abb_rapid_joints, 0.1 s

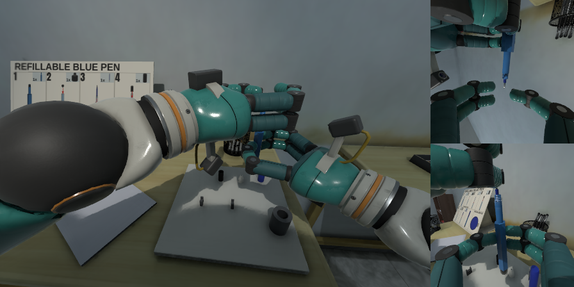R joints 14 34 -34 117 14 -8 104, 447 -35 152, 71 70 -1, 70 -71 2, 9, tips 0 -15 129, 12 11 129, -12 11 130. L joints 26 28 -42 126 -8 -28 -53, 439 -49 239, 70 -71 3, 71 70 1, 23, tips 0 21 129, 12 -19 131, -12 -19 130. Torso joints 472. Base. Head 6 32. Camera 197 9 296, 85 9 -52, 10 -99 0
T_ROB_R: MoveAbsJ [13.5,34.5,-34.5,117.2,14.0,-7.5,104.0], vmax, fine, tool0;
T_ROB_R: g_MoveTo 8.7;
T_ROB_R: Set_thumb [0.0,-14.6,129.3];
T_ROB_R: Set_index [11.5,11.1,129.3];
T_ROB_R: Set_middle [-11.5,11.5,130.2];
T_ROB_L: MoveAbsJ [26.0,27.9,-42.5,125.8,-8.2,-27.8,-53.5], vmax, fine, tool0;
T_ROB_L: g_MoveTo 22.7;
T_ROB_L: Set_thumb [0.0,20.6,129.5];
T_ROB_L: Set_index [11.5,-19.3,130.5];
T_ROB_L: Set_middle [-11.5,-19.1,130.5];
Set_torso [472.4];
Set_base [0.0,0.0,0.0];
Set_head [5.8,31.5];

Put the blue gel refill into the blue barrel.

T_ROB_R: g_MoveTo 0.0;
T_ROB_R: Set_thumb [0.0,-6.5,125.1];
T_ROB_R: Set_index [11.5,4.5,126.0];
T_ROB_R: Set_middle [-11.5,4.7,126.6];
T_ROB_L: MoveAbsJ [25.1,28.7,-42.3,126.9,-8.3,-27.8,-53.4], vmax, fine, tool0;
T_ROB_L: g_MoveTo 22.3;
T_ROB_L: Set_thumb [0.0,20.5,129.5];
T_ROB_L: Set_index [11.5,-19.4,130.4];
T_ROB_L: Set_middle [-11.5,-19.2,130.4];
